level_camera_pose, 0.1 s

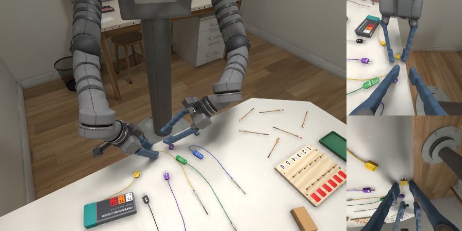R -82 582 395, 43 87 26, -53 0 85, 26. L -25 554 435, -75 65 -15, -27 -8 96, 26. Camera 1381, 0 72 69, 100 1 0
R479646349543587526447500585026 L494639359425565485473492596026

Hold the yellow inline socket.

R480643348542587526446501584026 L493638358425564485474492596026
